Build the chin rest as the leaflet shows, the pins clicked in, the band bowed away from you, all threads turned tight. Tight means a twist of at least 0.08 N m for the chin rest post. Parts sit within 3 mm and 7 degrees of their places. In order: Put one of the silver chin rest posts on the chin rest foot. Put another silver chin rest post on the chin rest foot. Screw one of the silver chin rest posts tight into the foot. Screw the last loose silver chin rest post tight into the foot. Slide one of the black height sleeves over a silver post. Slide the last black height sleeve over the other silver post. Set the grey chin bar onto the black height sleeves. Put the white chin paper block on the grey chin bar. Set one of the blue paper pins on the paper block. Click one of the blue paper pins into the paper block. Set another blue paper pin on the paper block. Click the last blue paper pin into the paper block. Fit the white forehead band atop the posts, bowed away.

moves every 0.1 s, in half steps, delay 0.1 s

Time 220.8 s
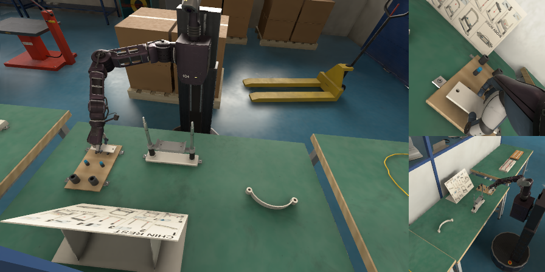C547 R386679392500600500492500400022t513515591i514562592m506537554r492533550l483533545e378610477

R502452501
R503450499
R502464501
Rr499501499l500501499
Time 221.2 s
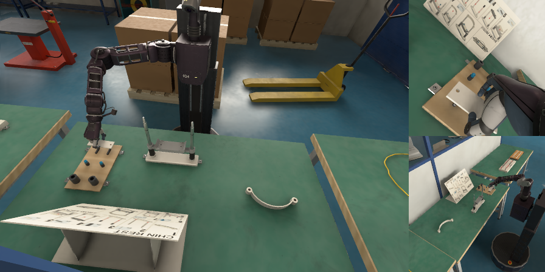C547 R386670392500600500492500400022t513515591i514562592m506538552r492534548l482533544e378608479

hold
hold
hold
R525466481502502501500
R545434462503506499500
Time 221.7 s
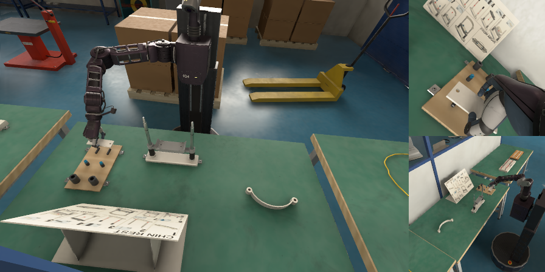C547 R386669392500600500492500400022t513515591i514562592m506538552r491535547l482534543e377607480

R563416448503506499500
R567422448504506497500
R574428449e534464439
R578432449503502499500e539464439
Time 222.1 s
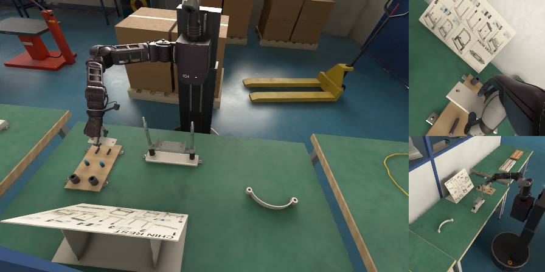C547 R397654383502600502488502401022t513515591i514562592m506538552r491535547l482534543e381602471

R584440452e544468437
R588448452e549468441
R594456453501500498500e554472440
R597460456
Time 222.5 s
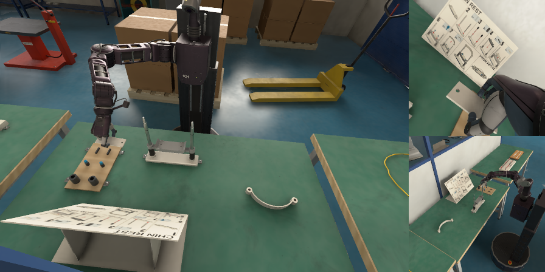C547 R414643373502600504488504401022t513515591i514562592m506538552r491535547l482534543e390596459

R603466461501498498500
R606474465498496499500
R610482471
R612490481496496498500
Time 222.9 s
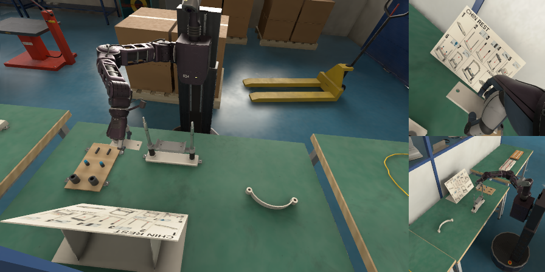C547 R433637365503600504489504401022t513515591i514562592m506538552r491535547l482534543e401592448

R612500494
R612510508497496496500
R604520529495496496500
R593530547496498494500
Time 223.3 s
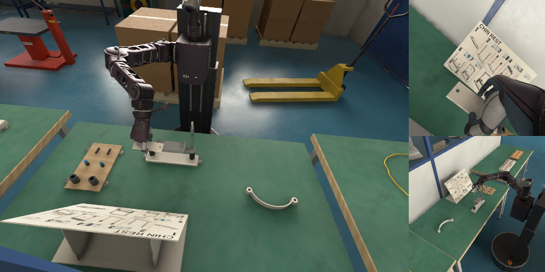C547 R455638364504600502491503400022t513515591i514562592m506538552r491535547l482534543e412590441

R569534563496500494500
R549536568498502495500
R533540565498502495500
R524542556e486510506
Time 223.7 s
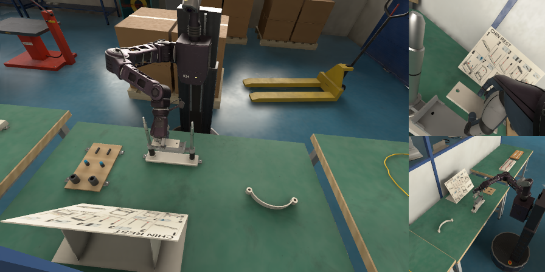C547 R468645376508600500491501400022t513515591i514562592m506538552r491535547l482534543e413592440

R514544536499500497500
R508542520
R505528507
R503512504
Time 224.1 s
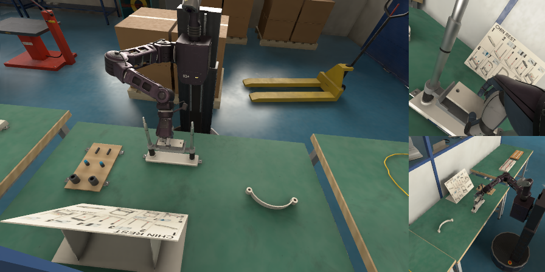C547 R470653382510600499491500400022t513515591i514562592m506538552r491535547l482534543e411595441

hold
hold
hold
R502504501
R501510503
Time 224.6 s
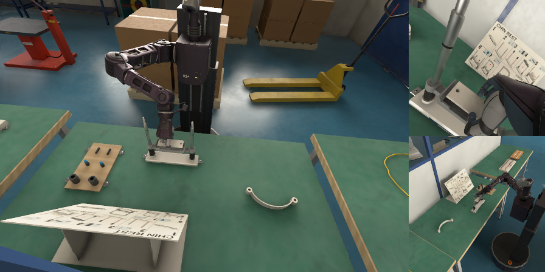C547 R470654382510600499491500400022t513515591i514562592m506538552r491535547l482534543e411596441

R501514503
R501514503
R502514501
R502512501
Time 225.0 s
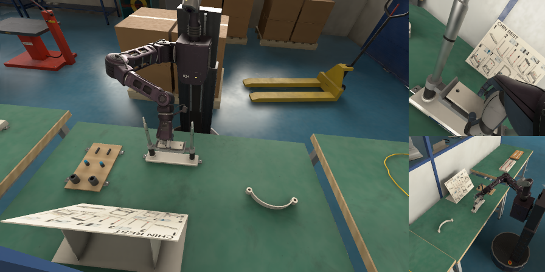C547 R470657382510600499491500400022t513515591i514562592m506538552r491535547l482534543e411597440

hold
R502502501
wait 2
Rt500503499i500497499
Rt500500501i500499500
Rt500498500i500502500
Rt499496500i500505500
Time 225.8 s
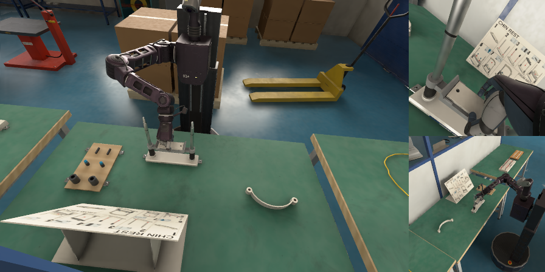C547 R470658382510600499491500400023t513515591i514562592m506538552r491535547l482534543e411598440

Rt498493500i499508500m500499502r500500501l500500501
Rt499496500i499506500m500499505
Ri499503500r500499505l500499504
Rt501501500m500500505r500499504l500499503
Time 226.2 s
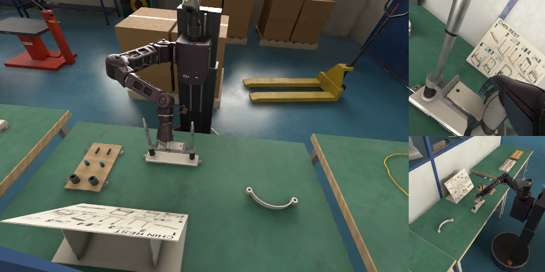C547 R470659382510600499491500400032t512509591i513569592m506537556r491535548l482534544e411598440

Rm500500505
Rm500500505r500500502l500500501
Rl501500501
Rr500500502l501500501
